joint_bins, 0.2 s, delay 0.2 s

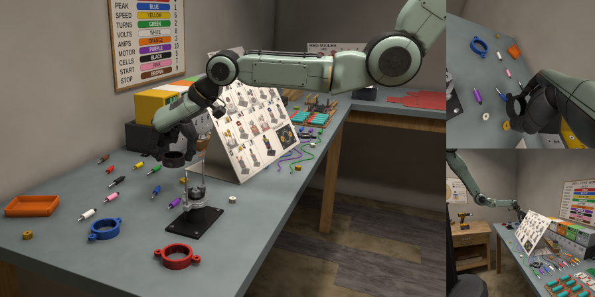R joints -40 23 68 -4 -51 -19, 597 424 99, 23 -16 -96, 57 82 0, 33, tips 19 20 148, 20 92 150, 8 54 76, -13 52 68. Torso joints 819. Base. Camera -204 864 443, 76 -56 -34, -59 -81 1

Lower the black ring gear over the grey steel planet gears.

119 127 135 117 120 145 40 128 128 128 128 128 128 128 128 128 128 128 128 128 128 128 128
